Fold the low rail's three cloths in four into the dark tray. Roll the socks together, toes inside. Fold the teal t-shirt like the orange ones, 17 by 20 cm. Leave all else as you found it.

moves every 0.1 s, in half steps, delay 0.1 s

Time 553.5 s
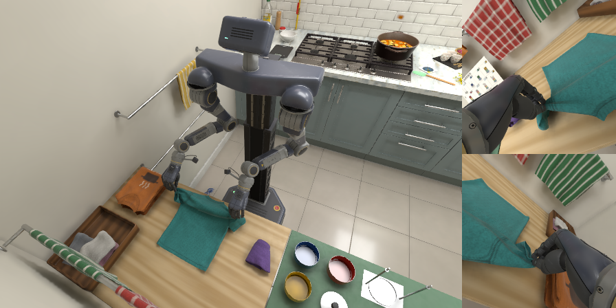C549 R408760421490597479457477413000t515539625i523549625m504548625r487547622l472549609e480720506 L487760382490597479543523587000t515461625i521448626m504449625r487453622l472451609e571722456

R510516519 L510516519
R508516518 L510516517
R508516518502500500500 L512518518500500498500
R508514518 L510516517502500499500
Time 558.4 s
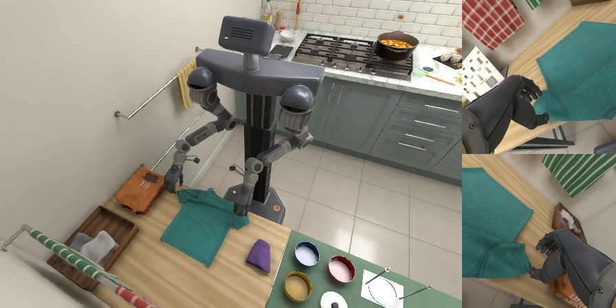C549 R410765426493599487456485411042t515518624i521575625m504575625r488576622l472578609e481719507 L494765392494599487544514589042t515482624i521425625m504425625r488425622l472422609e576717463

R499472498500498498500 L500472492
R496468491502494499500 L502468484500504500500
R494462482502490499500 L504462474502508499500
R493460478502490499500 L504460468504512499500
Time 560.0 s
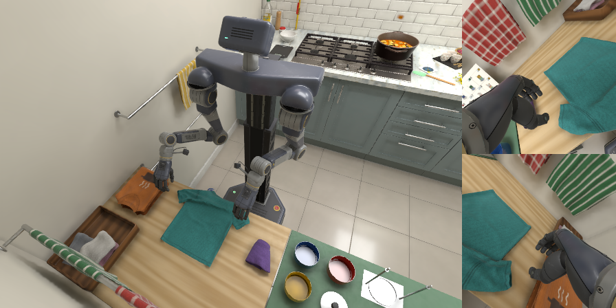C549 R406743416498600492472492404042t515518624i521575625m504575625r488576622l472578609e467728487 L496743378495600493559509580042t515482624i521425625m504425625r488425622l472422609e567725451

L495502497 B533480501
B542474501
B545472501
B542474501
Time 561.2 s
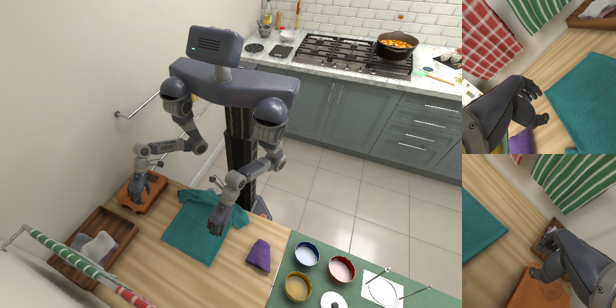C549 R379743398498600492473492404042t515518624i521575625m504575625r488576622l472578609e439728469 L469743360495600493558509581042t515482624i521425625m504425625r488425622l472422609e539725434

hold
hold
hold
hold
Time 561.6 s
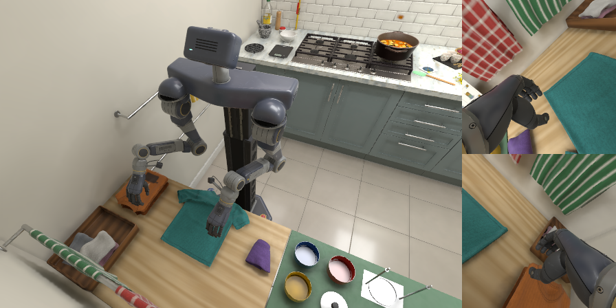C549 R378744398498600492473492404042t515518624i521575625m504575625r488576622l472578609e439728469 L468744360495600493558509581042t515482624i521425625m504425625r488425622l472422609e539725433

R516510486 L496510493
R532522471502498500500 L489522485502502499500
R537524468504496499500 L490526483503504497500
R537524468 L489524485502504499500
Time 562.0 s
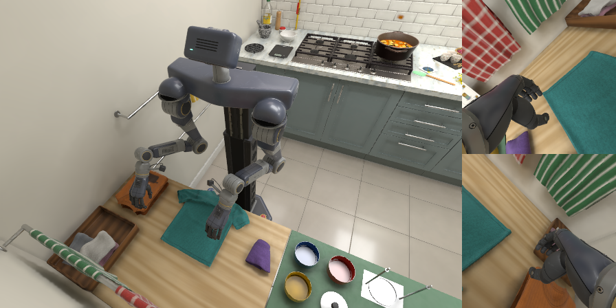C549 R383747394498600493474493404042t515518624i521575625m504575625r488576622l472578609e439727471 L467747358496600494559507580042t515482624i521425625m504425625r488425622l472422609e538725432

R538524466502498500500 L489522485
R537524468502496500500 L489522485502502499500
R537522468 L489524485502504499500
R537522468502498499500 L489524485500504498500
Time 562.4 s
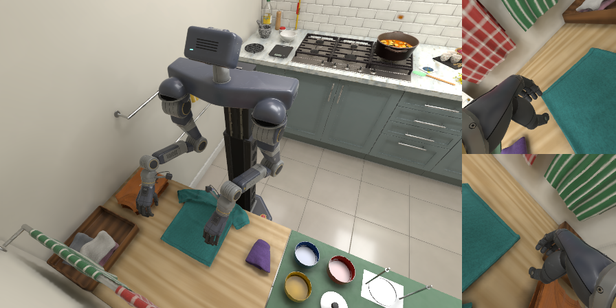C549 R391752386499600495476495403042t515518624i521575625m504575625r488576622l472578609e438727473 L464752354497600496561505579042t515482624i521425625m504425625r488425622l472422609e535727428

R537522468 L489524485500502498500
R537524468502498500500 L487524484502502499500
R537524468502496500500 L489524485502504499500
R536522466 L489524485
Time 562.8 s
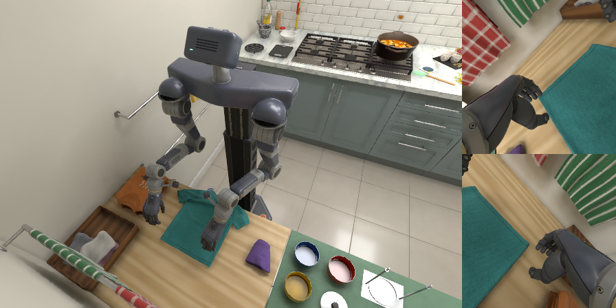C549 R399758379499600498478497403042t515518624i521575625m504575625r488576622l472578609e436727473 L461758350498600498563503577042t515482624i521425625m504425625r488425622l472422609e533728425

R535524468502498499500 L489522485502502499500
R537524468502496499500 L489524485502502499500
R537522468 L489524485500504498500
R535522470502498500500 L489522487500504498500
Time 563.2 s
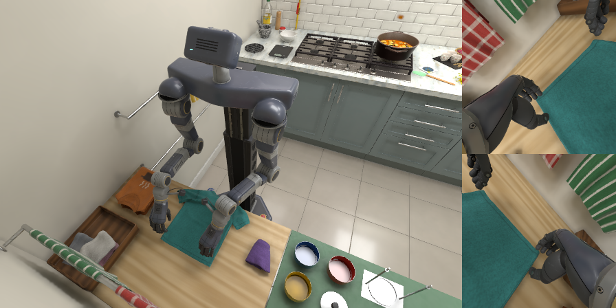C549 R407764371500600499480499402042t515518624i521575625m504575625r488576622l472578609e434728470 L459764346500600500565501576042t515482624i521425625m504425625r488425622l472422609e530728421

R521522483 L492520490
R506520493 L499520498
R500518500 L500518500
R500518500 L500520500
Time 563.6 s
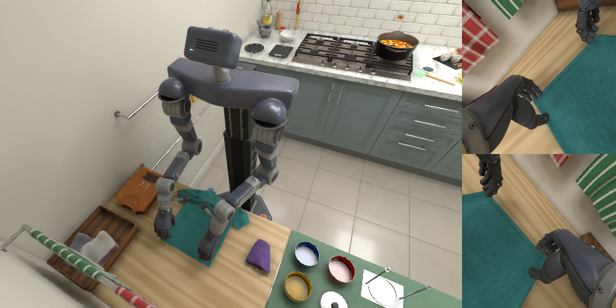C549 R410768367500600500481500402042t515518624i521575625m504575625r488576622l472578609e433728468 L457768345500600500566500575042t515482624i521425625m504425625r488425622l472422609e529728419

R498520500 L500520498
R498520500 L500520498
R499520498 L499520498
R500518500 L500518500
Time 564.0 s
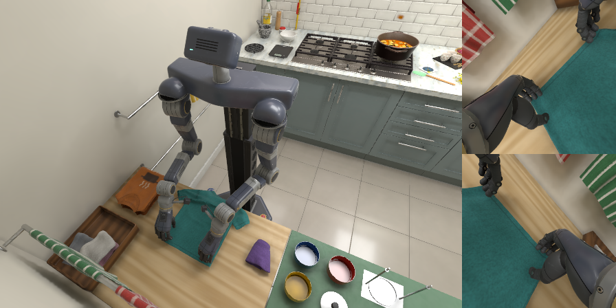C549 R410773367500600500481500402042t515518624i521575625m504575625r488576622l472578609e433728468 L457773344500600500566500575042t515482624i521425625m504425625r488425622l472422609e529728419

R500508500
R501502502 L501502502
hold
hold
hold
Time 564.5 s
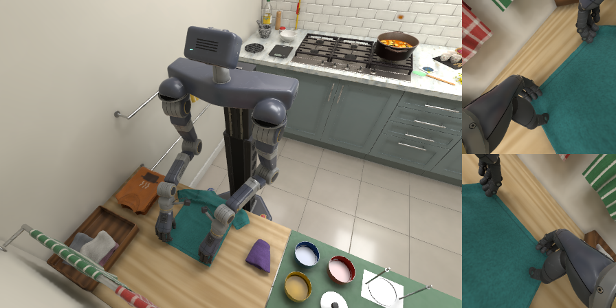C549 R410775367500600500481500402042t515518624i521575625m504575625r488576622l472578609e433728468 L457775344500600500566500575042t515482624i521425625m504425625r488425622l472422609e529728419

R502502500 L500502500
R500504500 L500504500
R500504500 L501504502
R500504502 L501504502
R501504502 L500504502
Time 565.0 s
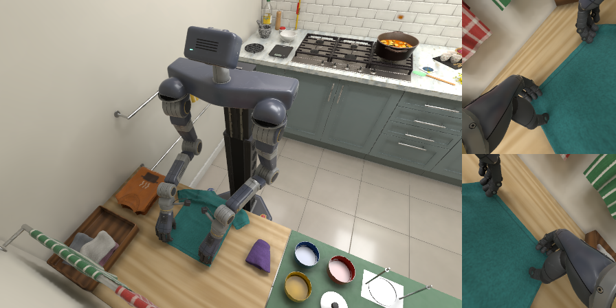C549 R410776367500600500481500402042t515518624i521575625m504575625r488576622l472578609e433728468 L457776344500600500566500575042t515482624i521425625m504425625r488425622l472422609e529728419

R501504502 L500504500
R501504502 L502504500
R501506502 L502504500
R502506500 L501506502
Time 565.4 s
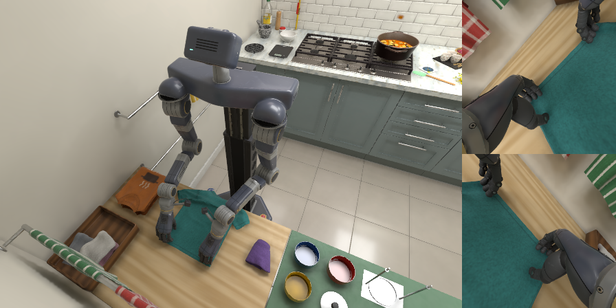C549 R410777367500600500481500402042t515518624i521575625m504575625r488576622l472578609e433728468 L457777344500600500566500575042t515482624i521425625m504425625r488425622l472422609e529728419

R500504500 L501506502
R501506502 L501506502
R501508502 L501508502
R500500500t500501500 L500500500
